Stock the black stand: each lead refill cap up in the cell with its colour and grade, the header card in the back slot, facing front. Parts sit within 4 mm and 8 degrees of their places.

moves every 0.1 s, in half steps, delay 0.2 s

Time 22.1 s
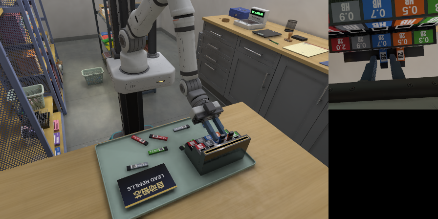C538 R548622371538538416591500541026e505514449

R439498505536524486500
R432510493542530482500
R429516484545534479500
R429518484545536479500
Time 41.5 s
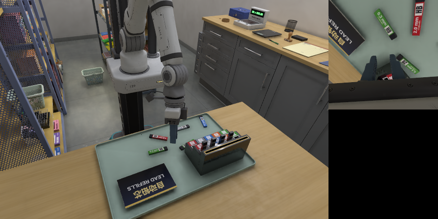C538 R508634376497595470512530594026e487506449

R473516507519464544500
R471514507520466542500
R475514505518470540500
R479514506516474536500
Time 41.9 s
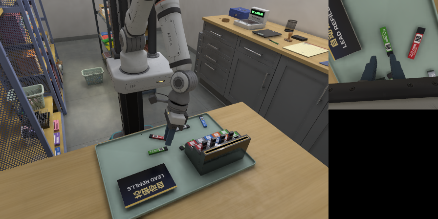C538 R502637378470594481477513597026e492511445

R486514502511482525500
R490512503508490515500
R496506502503494506500
R498502500502498502500
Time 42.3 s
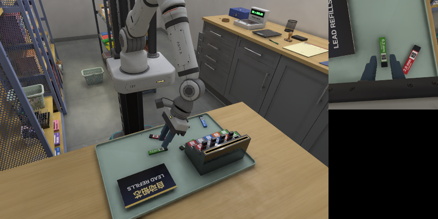C538 R499640378458589484465501594026e497516441

hold
hold
R500510500500502500500
R500520500498504498500
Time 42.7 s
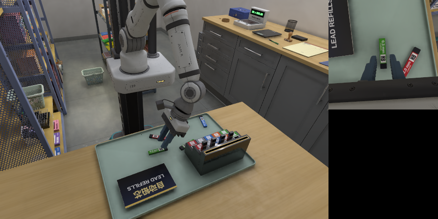C538 R499640378457589484464500593026e497517441

R500528498
R498530500
R500522500
R500514500
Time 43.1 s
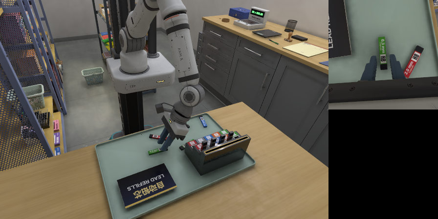C538 R499645378458589484466501594026e498520438

R500506500
R500504500500500500486
hold
R500502500
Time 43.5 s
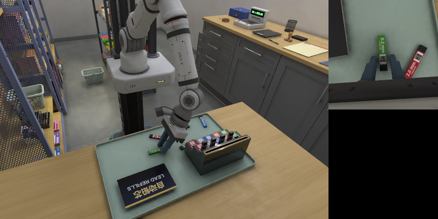C538 R499647378458589484466501594026e498521437

hold
hold
hold
hold
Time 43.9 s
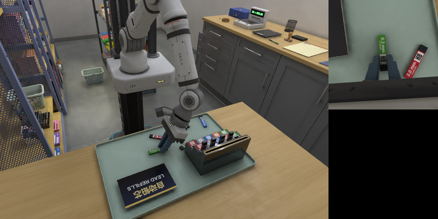C538 R499648378458589484466501594015e498521437

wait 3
R500486500
R502472500500502498500
R516458504496512485500
R529454507489526471500
R541458509486536460500
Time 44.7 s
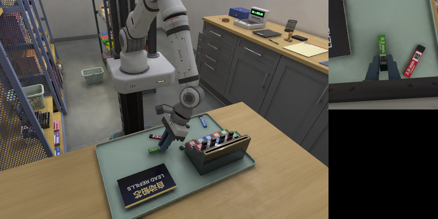C538 R500643378461591484469503595015e497518440

R547466507489540457500
R549472507489544457500
R549474507491544457500
R549474507491544457500
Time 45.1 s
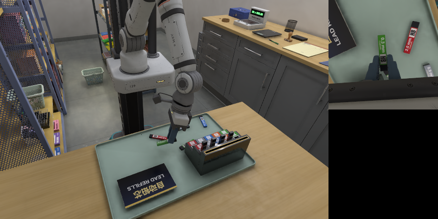C538 R510635380484597483500517599015e492510446

R549476507490546459500
R554476506490548459500
R555476508492546459500
R557474508490544461500
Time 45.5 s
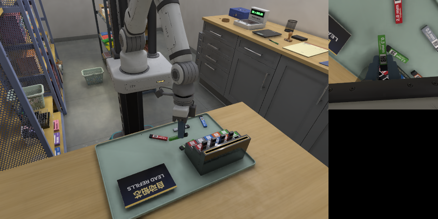C538 R522629381510597476541518589015e489505451

R560474507488542462500
R572470508482534464500
R582468509475522469500
R589466512469510474500
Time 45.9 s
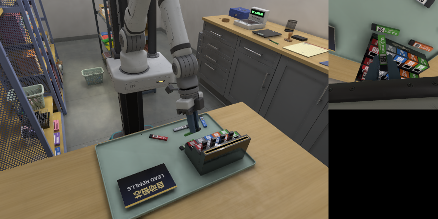C538 R535624382526588461568512573015e490502457

R591470512468506478500
R587476512475518473500
R579484511481532468500
R563496509489538469500
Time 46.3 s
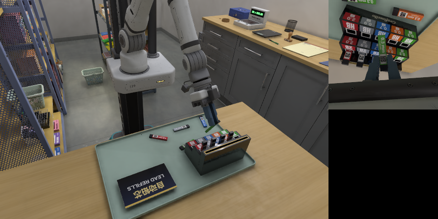C538 R553618384535573441577513562015e496501462

R547506507497536474500
R530516505500526482500
R516520504501516490500
R506514501
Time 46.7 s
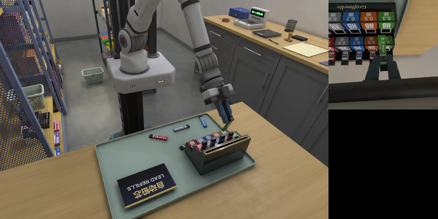C538 R561620386532566432590501544015e505505463

hold
hold
hold
R503504494
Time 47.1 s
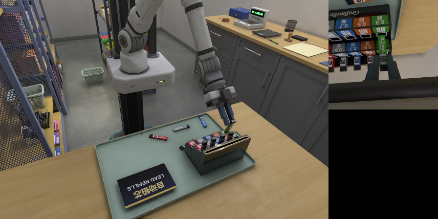C538 R562622386531566431591500541015e507506463

R507510489498500500500
R507514487
R505514492496500498500
R498514502485500494500
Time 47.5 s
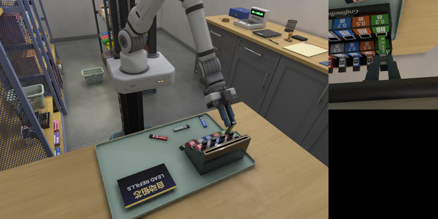C538 R563623384531565431591500541015e508508461

R495518511475500489500
R494526515473500487500
R497528512475500487500
R497526508483500492500
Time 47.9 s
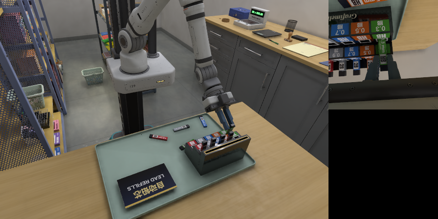C538 R562627385535553423591500541015e513512459

R500522504492500495500
hold
hold
hold
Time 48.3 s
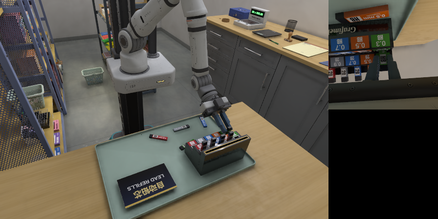C538 R562632386537545419591499541015e518518456

R500500502500500500511
R498498500
R498498500
R498496502
R497490510
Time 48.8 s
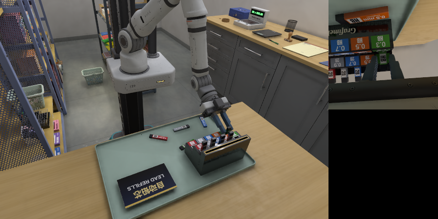C538 R562632386537545419591499541026e517518456

R492482519500498502500
R487476531499488508500
R486478539500476514500
R490488537502464522500
